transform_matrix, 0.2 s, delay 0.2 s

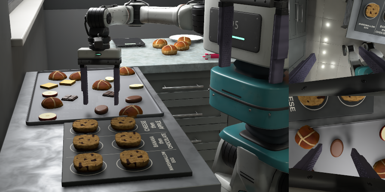R 393 -320 42, 3 6 -100, 84 -55 0, 86. L 345 283 272, 0 0 -100, 0 -100 0, 128. Base. Camera 891 872 465, -46 -84 -30, -88 48 0
right matrix: 0.548 0.836 0.034 0.393 0.834 -0.549 0.060 -0.320 0.068 -0.005 -0.998 0.042; gripper: 0.086
left matrix: 1.000 0.000 0.000 0.345 0.000 -1.000 0.000 0.283 0.000 0.000 -1.000 0.272; gripper: 0.128
base: 0.000 0.000 0.000

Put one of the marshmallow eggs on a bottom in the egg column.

right matrix: 0.552 0.833 0.036 0.393 0.831 -0.553 0.059 -0.320 0.069 -0.002 -0.998 0.020; gripper: 0.058
